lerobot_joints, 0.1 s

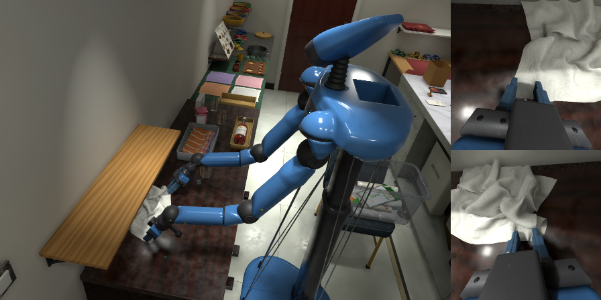R joints -11 26 59 19 -47 -17, 702 -44 22, 57 35 -75, 37 -92 -14, 27. L joints 9 26 62 14 -59 -26, 697 273 19, 52 -12 -85, -22 -98 0, 36. Torso joints 789. Base. Camera 257 1257 1247, 11 -81 -57, -98 -18 7
{"right_j1.pos": -10.7, "right_j2.pos": 25.9, "right_j3.pos": 58.9, "right_j4.pos": 19.1, "right_j5.pos": -46.8, "right_j6.pos": -16.8, "right_grip.pos": 29, "left_j1.pos": 9.4, "left_j2.pos": 26.2, "left_j3.pos": 62.1, "left_j4.pos": 13.6, "left_j5.pos": -59.0, "left_j6.pos": -26.3, "left_grip.pos": 38, "t1.pos": 789.2, "forward.pos": 0.0, "left.pos": 0.0, "turn_left.pos": 0.0}

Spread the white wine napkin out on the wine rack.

{"right_j1.pos": -11.2, "right_j2.pos": 26.4, "right_j3.pos": 58.0, "right_j4.pos": 17.1, "right_j5.pos": -46.6, "right_j6.pos": -14.6, "right_grip.pos": 29, "left_j1.pos": 9.2, "left_j2.pos": 25.8, "left_j3.pos": 62.4, "left_j4.pos": 13.1, "left_j5.pos": -58.6, "left_j6.pos": -25.4, "left_grip.pos": 39, "t1.pos": 788.9, "forward.pos": 0.0, "left.pos": 0.1, "turn_left.pos": 0.0}
